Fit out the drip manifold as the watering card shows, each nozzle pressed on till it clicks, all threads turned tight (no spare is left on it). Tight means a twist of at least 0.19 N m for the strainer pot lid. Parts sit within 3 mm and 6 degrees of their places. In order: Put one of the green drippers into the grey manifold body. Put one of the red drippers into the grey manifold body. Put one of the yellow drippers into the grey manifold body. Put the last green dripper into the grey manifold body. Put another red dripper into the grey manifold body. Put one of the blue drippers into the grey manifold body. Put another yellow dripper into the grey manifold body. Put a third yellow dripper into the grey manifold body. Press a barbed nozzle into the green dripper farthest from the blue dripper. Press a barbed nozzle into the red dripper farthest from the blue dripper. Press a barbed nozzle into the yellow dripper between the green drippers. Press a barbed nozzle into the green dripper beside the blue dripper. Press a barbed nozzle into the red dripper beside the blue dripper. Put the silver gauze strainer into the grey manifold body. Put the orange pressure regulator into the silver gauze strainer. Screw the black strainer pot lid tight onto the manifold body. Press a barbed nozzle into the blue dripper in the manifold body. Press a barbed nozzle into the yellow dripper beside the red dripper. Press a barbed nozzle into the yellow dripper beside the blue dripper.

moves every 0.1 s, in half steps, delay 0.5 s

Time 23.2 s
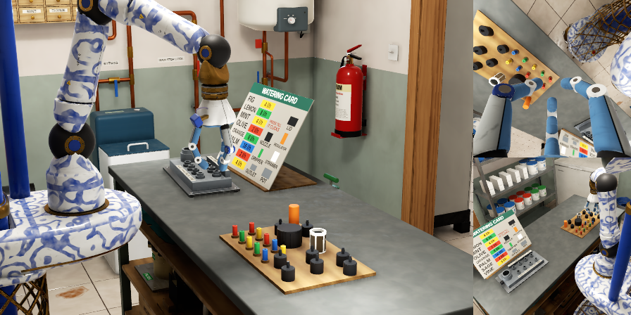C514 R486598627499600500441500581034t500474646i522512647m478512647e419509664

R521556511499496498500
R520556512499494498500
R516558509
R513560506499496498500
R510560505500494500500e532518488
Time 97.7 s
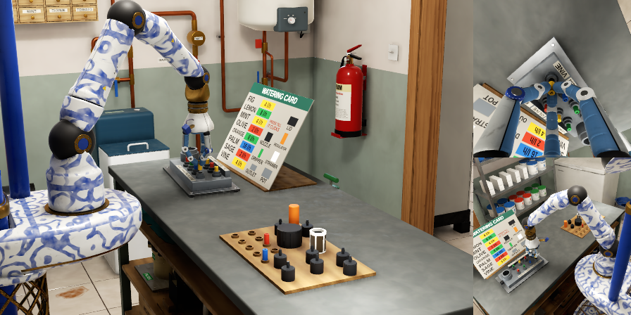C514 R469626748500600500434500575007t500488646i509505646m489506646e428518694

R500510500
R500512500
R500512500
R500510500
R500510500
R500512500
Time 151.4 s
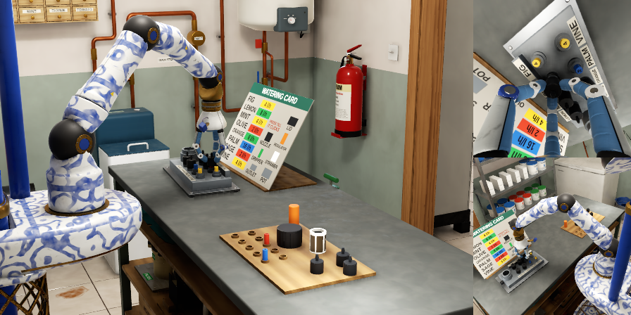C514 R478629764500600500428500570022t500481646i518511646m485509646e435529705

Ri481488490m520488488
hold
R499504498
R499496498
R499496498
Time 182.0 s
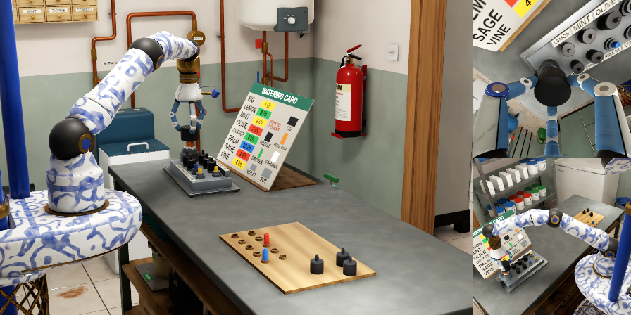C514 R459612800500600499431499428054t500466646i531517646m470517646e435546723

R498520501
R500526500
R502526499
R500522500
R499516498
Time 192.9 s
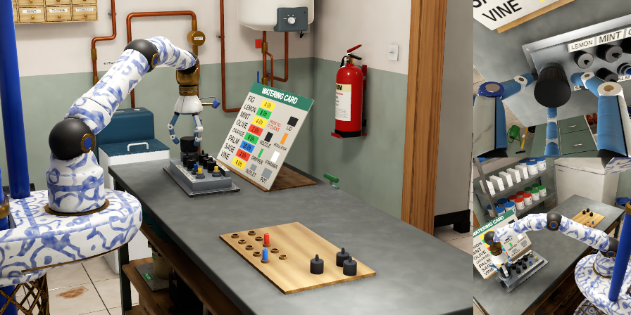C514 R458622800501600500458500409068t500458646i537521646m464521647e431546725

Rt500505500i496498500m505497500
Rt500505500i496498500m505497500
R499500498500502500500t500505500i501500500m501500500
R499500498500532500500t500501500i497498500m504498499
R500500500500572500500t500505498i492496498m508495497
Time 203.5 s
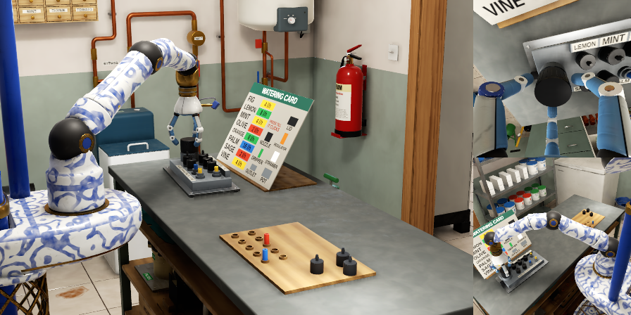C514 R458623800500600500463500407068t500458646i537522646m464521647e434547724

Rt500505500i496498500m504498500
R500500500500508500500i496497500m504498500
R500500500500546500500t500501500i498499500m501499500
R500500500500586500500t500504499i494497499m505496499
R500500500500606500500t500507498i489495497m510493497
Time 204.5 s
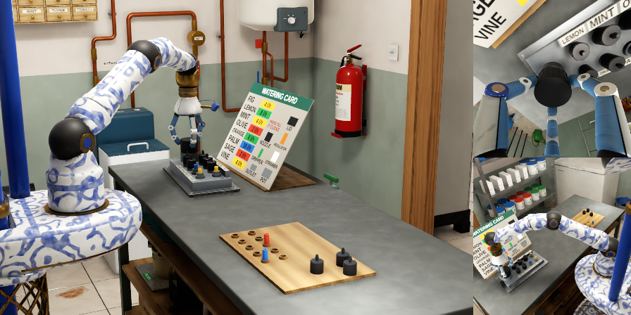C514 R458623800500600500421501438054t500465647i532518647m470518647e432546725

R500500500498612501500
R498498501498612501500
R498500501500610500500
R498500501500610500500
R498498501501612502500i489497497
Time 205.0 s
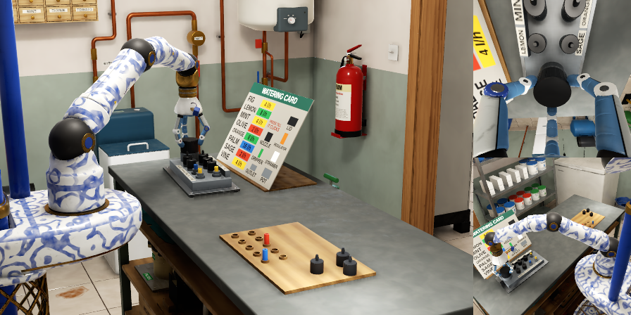C514 R458623800500600500407500536053t500465646i531517646m471517646e428545726

R498500501501612502500
R498500501500612500500
R498498501498610501500
R499498503500610500500e478504511
R499500503500612500500
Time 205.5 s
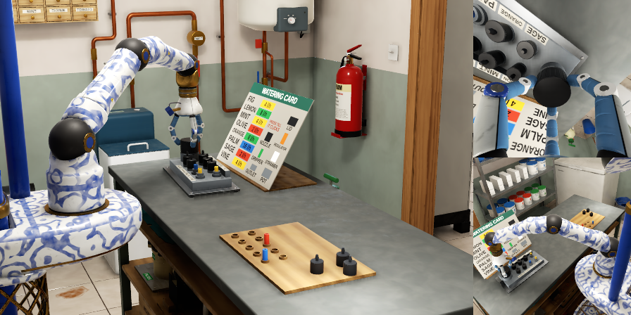C514 R458623800500600500482500598054t500464646i531517646m470516646e424545728

R499500503500612500500
R499500503501612502500
R499498503500612500500i491495498
R499498503500612500500
R501500502500612500500
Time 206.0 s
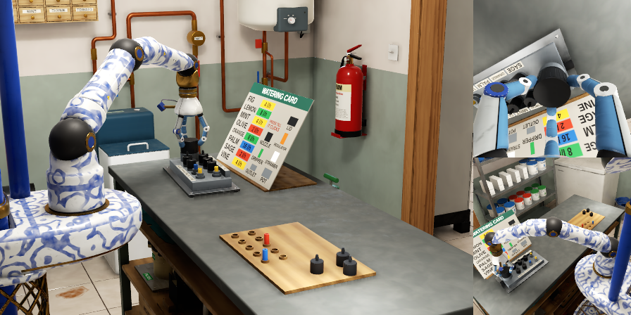C514 R458623800500600500575500566054t500465646i530518646m469516646e419546730

R501500502502610499500
R501498502500610500500
R501498502500612500500
R501500502500612500500i491494497m512493496e480510510
R501500502500608500500
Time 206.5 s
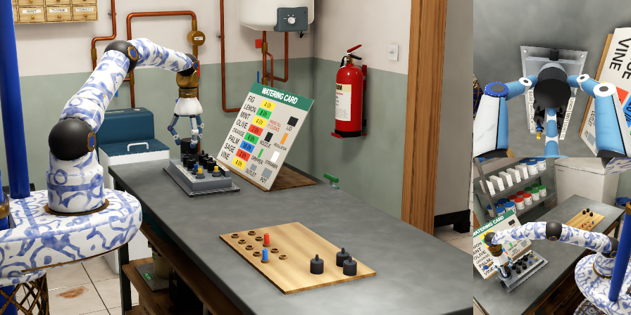C514 R458624800500600499595500470054t500466646i530518646m469517646e415547732

R501498502500582500500
R501498502500558500500
R500500500500544500500t500506499i487497497m509488497
R500500500500540500500
R500498500500530500500i486500497m508486496
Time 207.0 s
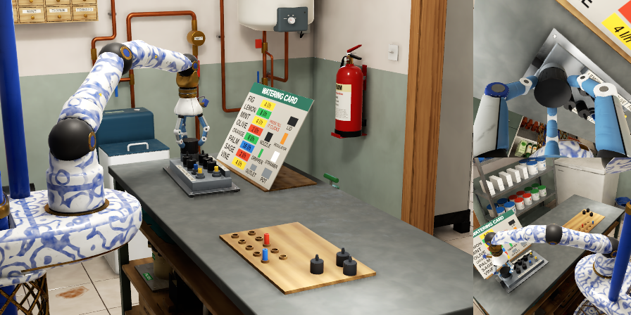C514 R458624800500600500526500403054t500466646i531517646m470519646e411549735

R500500500500520500500
R500500500500496500500t500507498i486501497m507485496
hold
hold
hold
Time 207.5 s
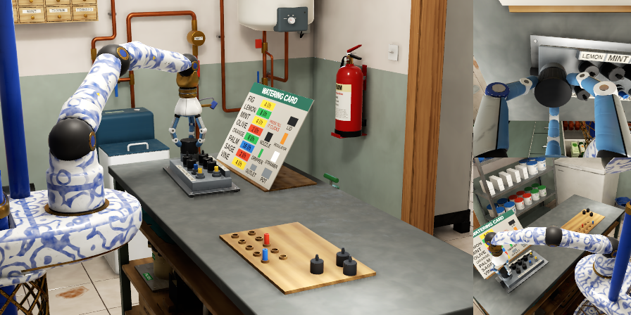C514 R458624800500600500485500401054t500466646i533515646m472521647e410550735

Ri487501497m508486496
Rt500505499i492499498m507492498
Rt500501500i497500500m502497500
R498502501t500499500i501499500m499500500
Rt500499500i502499500m499500500
Rt500498500i502500500m498500500
Rt500497500i502501500m498501500
R500498500t500494500i504502500m495502500
R502486499i504503500m496501500
R504472494500496500500i502502500m496500500
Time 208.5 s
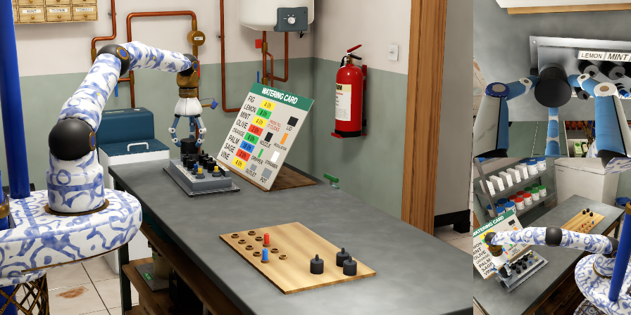C514 R458624800500600500486500401056t500465646i533518647m470521647e410550735

R510458477500478500500i500501500
R519454456500458500500t500499500
R536462426500450500500
R549474401500450500500
R557484388500450500500
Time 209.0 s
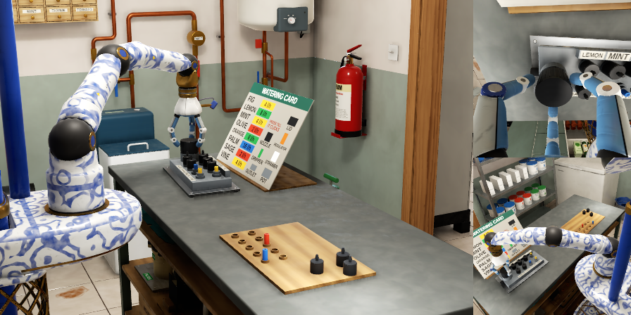C514 R458622800500600500487500401066t500459646i537520647m465522647e410549735

R557490381499450498500
R557496381497452499500
R558500379497450499500
R559502381498450501500
R559504381498450501500
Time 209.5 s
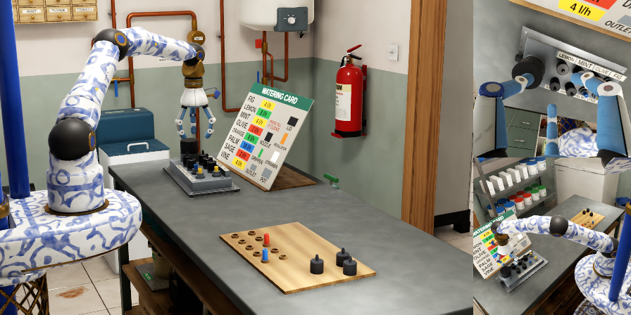C514 R467613783500600501525501403068t500458646i537521647m464521647e412533723

R559506381499450498500e525478454
R559506381499450498500
R557506381498450501500
R557508381498450501500
R557510383499450498500
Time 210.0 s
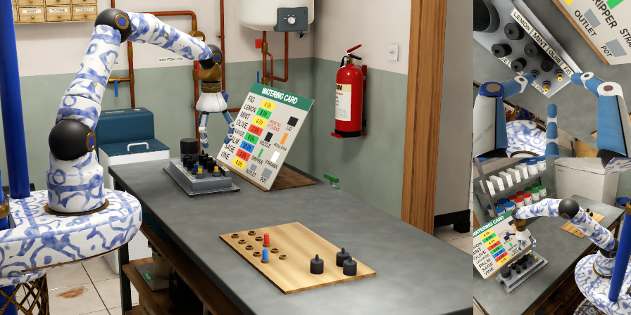C514 R481613751500600500565501424068t500458646i537521647m464521647e419522707

R557510383499450498500
R557510381499450498500
R557512381500450500500
R557512383500450500500
R559512382499450498500
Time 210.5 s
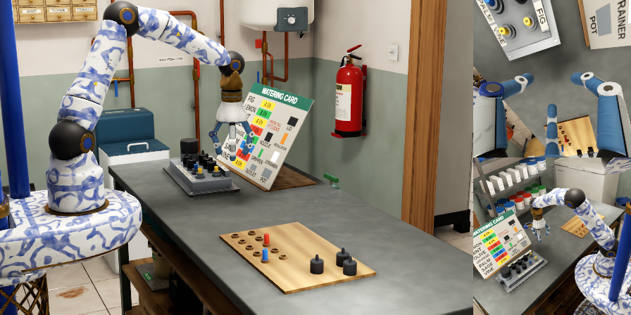C514 R497615719499600500592501462068t500458646i537521647m464521647e427519695

R557512381499450498500
R555514382499450498500
R557516381499448498500
R557516383499450498500e555536453
R554516386499450498500
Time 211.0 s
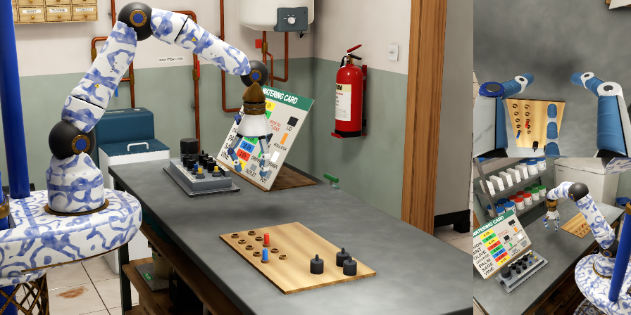C514 R512618688499600501600501507068t500458646i537521647m464521647e440521684

R551518394499450498500
R544516410499450498500
R536514426499454496500
R522514453499472498500
R513512473499490498500
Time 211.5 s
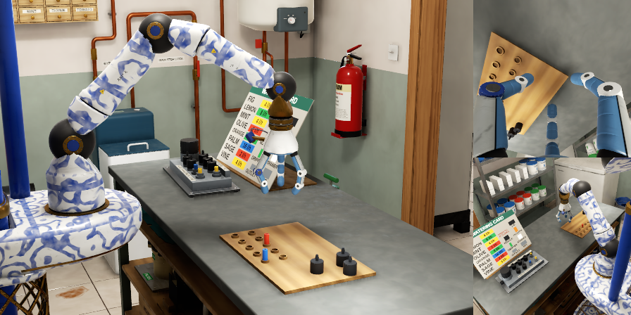C514 R526622656499600501586500551068t500458646i537521647m464521647e455530670

R506506489
hold
R500500500
hold
hold
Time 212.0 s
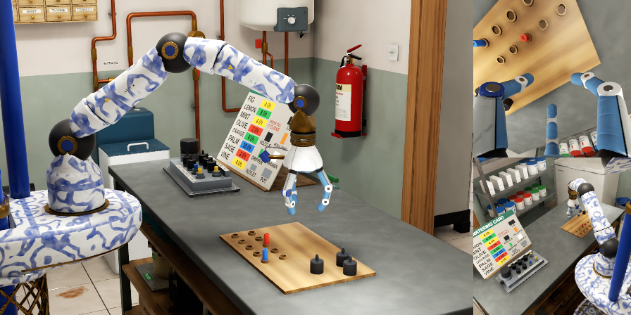C514 R536626637499600501563500578068t500458646i537521647m464521647e462538659

hold
B500497500
B500488500
B500477500
B500467500
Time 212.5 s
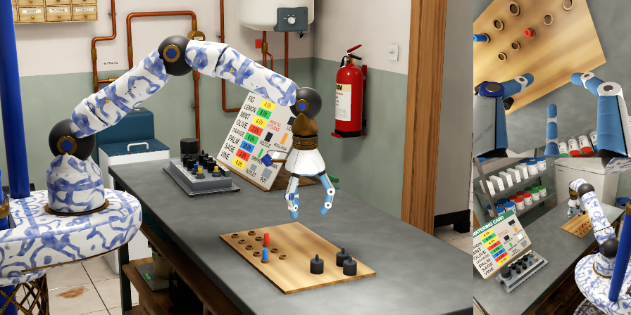C514 R536627636500600500563500578068t500458646i537521647m464521647e462538659

B500459500
B500453500
R501500497 B500451500
B500452500
B500458500
B500465500
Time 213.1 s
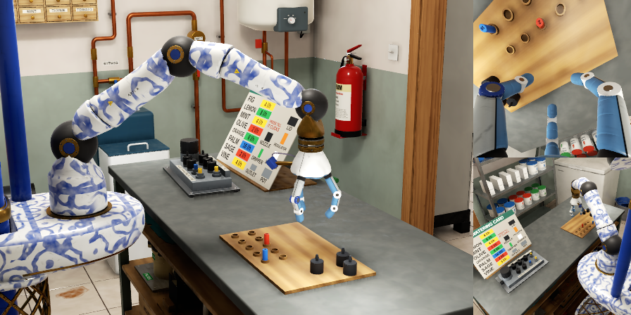C514 R541627626500600500563500578068t500458646i537521647m464521647e468538647

B500474500
B500486500
hold
hold
hold
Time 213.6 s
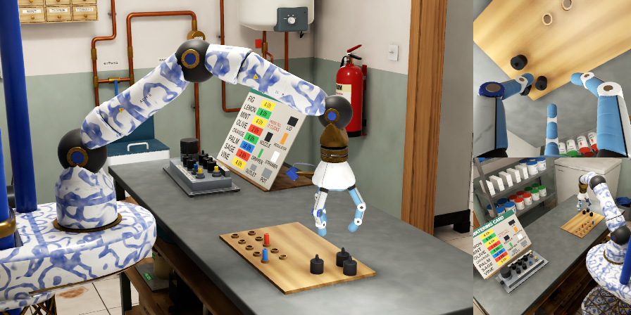C514 R551627604500600500563500578068t500458646i537521647m464521647e477538626

hold
hold
hold
R500504500
R503512501
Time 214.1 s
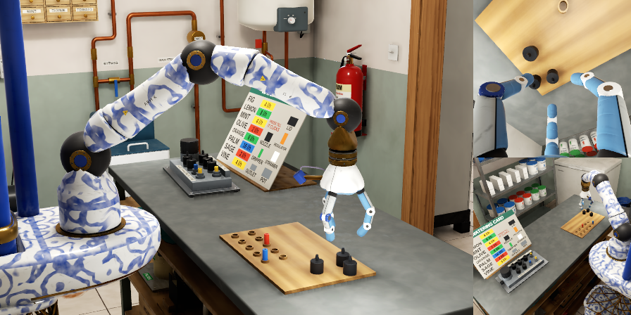C514 R553627600500600500563500578068t500458646i537521647m464521647e479538623

R503520501
R503526501
R501524502
R501516502
R500508500
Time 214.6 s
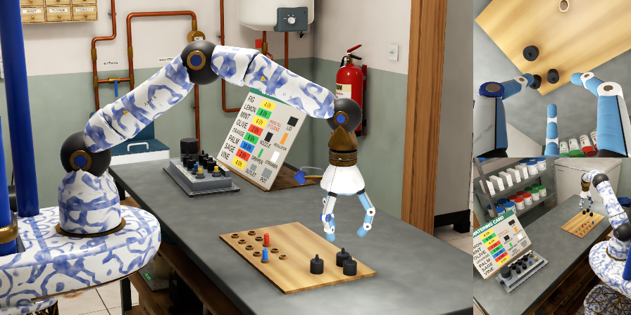C514 R553628600500600500563500578068t500458646i537521647m464521647e479539623

hold
hold
hold
Rt500505500i495498500m505497500
hold
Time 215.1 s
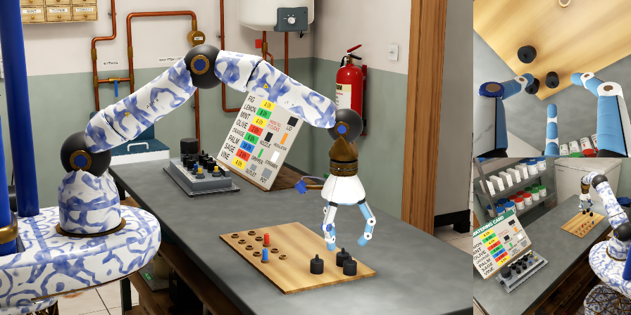C514 R553633600500600500563500578068t500458646i537521647m464521647e481541623

Ri495497500
Rt500505500i495497500m505497500
Rt500505500i496497500
Ri496497499m505497499
Rt500501500i498499500m501499500
hold
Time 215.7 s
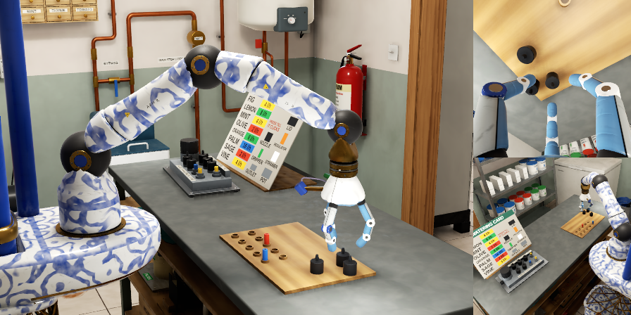C514 R553633600500600500563500578058t500463646i532519647m468519647e481541623

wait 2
R502518499t500505500i496497500m505497500
R502538499
R502542499i495497500m505497500
R501532502t500505500i495497500m505497500
R501516502i495498500m505497500
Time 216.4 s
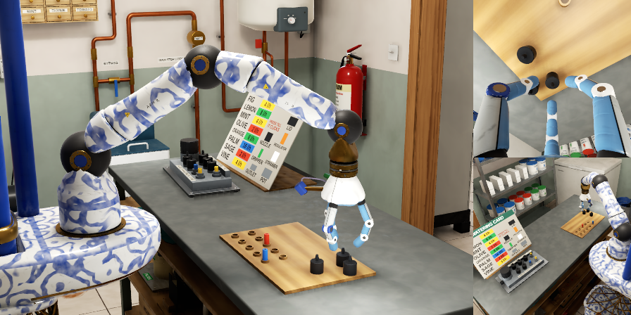C514 R553633600500600500563500578049t500467646i528516647m472516647e481541622

Rt500505500i495497500m505497500
Rt500505500i495497500m505497500
Rt500505500i495497500m505497500
Rt500505500i495497499m505497499
R500498500t500503499i495497498m505497498
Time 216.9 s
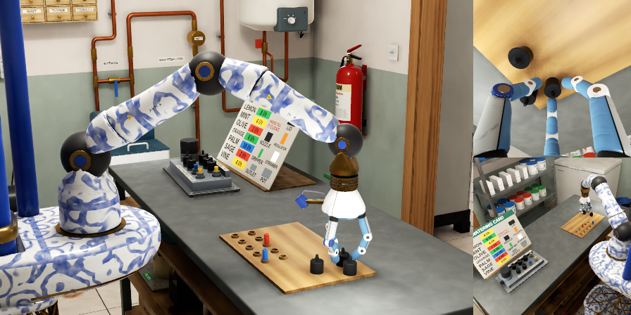C514 R554641600500600500563500578034t500474646i522512647m479512647e483544622

R500488500t500509496i487493493m513493493
R497476503500498500500t500515492i479488487m521488487
R484470526500488500500t500517491i478488486m523488486
R471472552500478500500t500516492
R455476578500474500500
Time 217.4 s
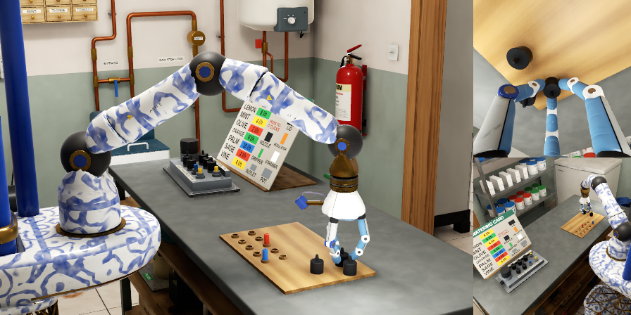C514 R554641600500600500563500578025t500479647i518510647m482510648e483544622

R447480594500472500500
R439482608500472500500
R437484613499472503500
R436486615499472503500
R437486613501472502500
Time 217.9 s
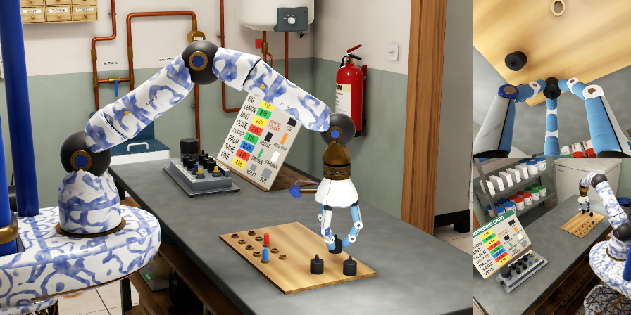C514 R550635607500600500554500584022t500480646i517509646m483509647e479539625

R438488610501472502500
R437488613501472502500e458478540
R437490613501474502500
R437490613501474502500
R435490614501472502500
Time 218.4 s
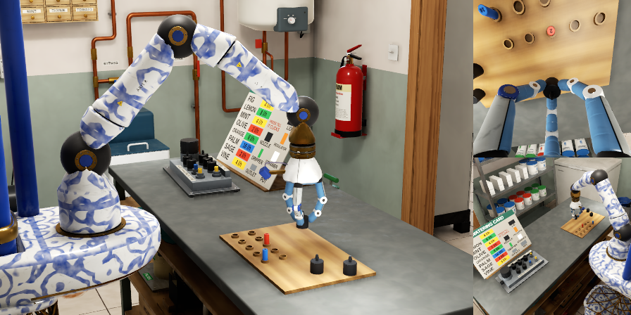C514 R533631636501600500531500595022t500480646i517509646m483509647e466525636

R437490613501472502500
R435490614501472502500
R437492613500472500500
R437492613500472500500
R437492613501472502500
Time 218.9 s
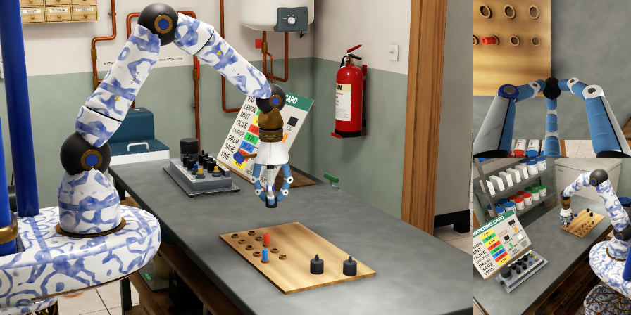C514 R517628666501600500506500600022t500480646i517509646m483509647e454519645

R437492613501472502500
R437492613503474501500
R437492613502472499500
R437494613502472499500
R437496613501472502500e486528557
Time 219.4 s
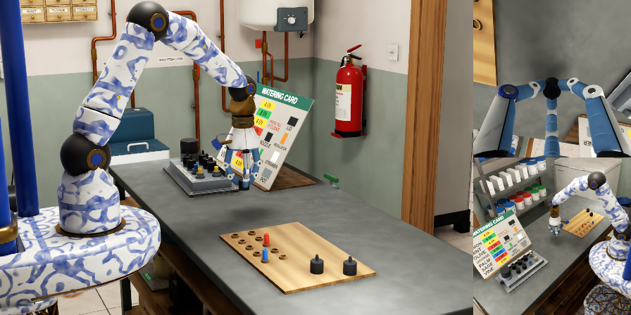C514 R498626700500600499478501597022t500480646i517509646m483509647e446519656

R435496614501472502500
R438496610502472499500
R443496602502472499500
R450498591503472501500
R459502572503476501500i478489488
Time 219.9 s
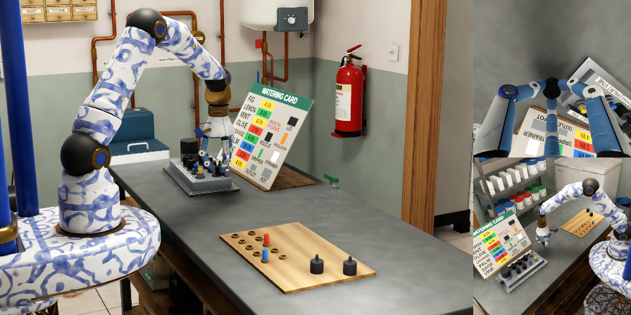C514 R482624730500600499454501589022t500480646i517509646m483509647e443524669

R472504550502484499500
R483506528
R494506511
hold
R500500500
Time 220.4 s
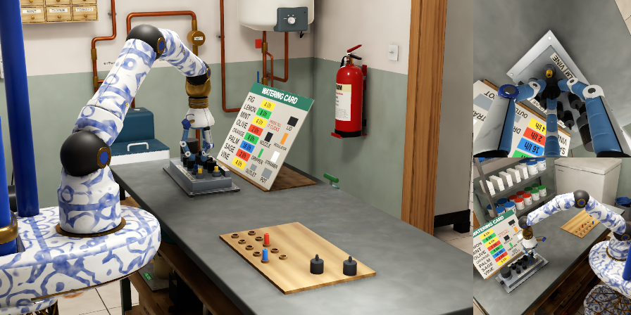C514 R467624755500600499433500575022t500480646i517509646m483509647e441535683

hold
Rm523489486
R503500501
R503502503
R503508501
R500514500
R500518500
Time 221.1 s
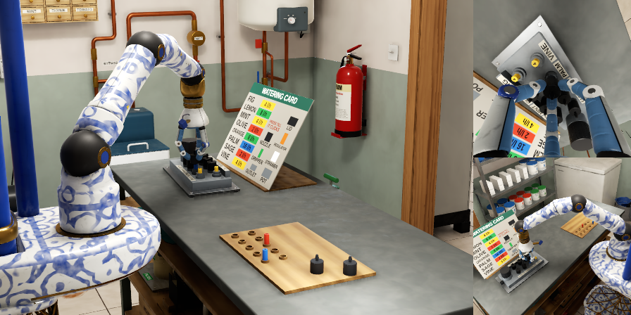C514 R465625759500600500431500573022t500481646i517510646m483509647e440537686

R500518500
R500516500
R500514500
R500516500
R500520500
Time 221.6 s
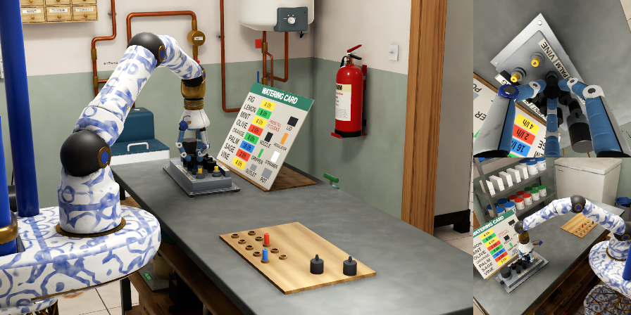C514 R466626760500600500431500573022t500481646i517510646m484509646e440538687

R500522500
R500524500
hold
Ri478488487m521488487
R500504500
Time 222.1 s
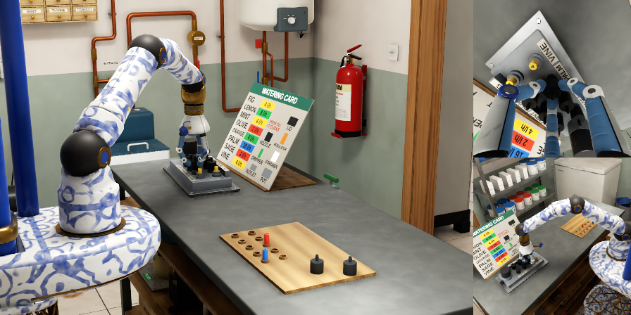C514 R466630760500600500431500573022t500481646i517510646m484509646e441540688

R500496500
R500496500
hold
hold
hold
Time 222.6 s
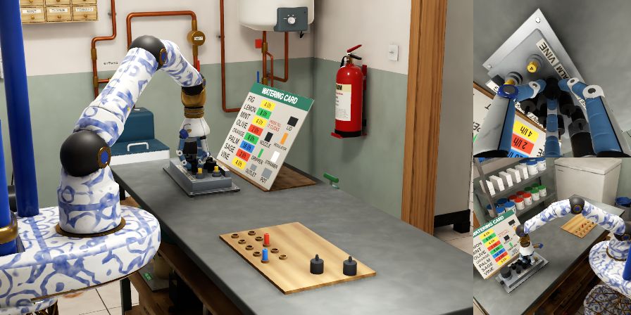C514 R466632760500600500431500573022t500480645i517510646m484509646e441540688

Rt500512494i484491491m516491491
R500500500t500504499i494497498m506497498
Rt500499500i500501500m499500500
Rt500499500i501501500m499501500
Rt500498500i501501500m499501500
R500498500t500498500i501501500m498501500
R500488500t500494500i505503500m494503500
R502474495t500490500i509506500m490506500
R509466475t500492500i508505500m492505500
R522462451
R536470422
